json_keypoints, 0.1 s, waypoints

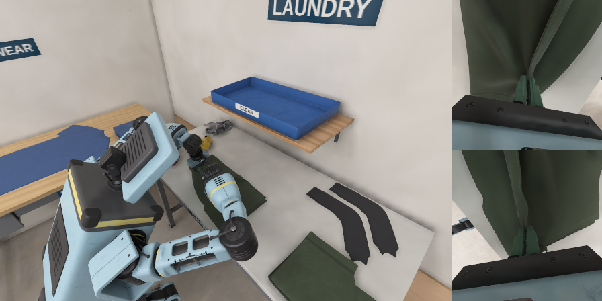R 497 -138 61, 18 1 -98, 98 -14 17, 5. L 542 102 60, 16 0 -99, -99 0 -16, 4. Base. Camera 132 -713 860, 46 66 -59, 79 -61 -6
{"right": {"points": [476.2, -138.8, 179.0, 485.4, -136.1, 58.7, 509.3, -139.5, 63.0]}, "left": {"points": [523.0, 102.3, 178.8, 529.7, 102.0, 58.4, 553.9, 101.9, 62.2]}, "base": [0.0, 0.0, 0.000]}

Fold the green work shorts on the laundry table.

{"right": {"points": [491.7, -120.6, 179.5, 502.4, -118.1, 59.6, 522.0, -120.8, 62.9]}, "left": {"points": [537.8, 119.9, 178.8, 543.5, 119.8, 58.2, 569.9, 119.7, 62.4]}, "base": [-14.8, -19.9, 0.002]}
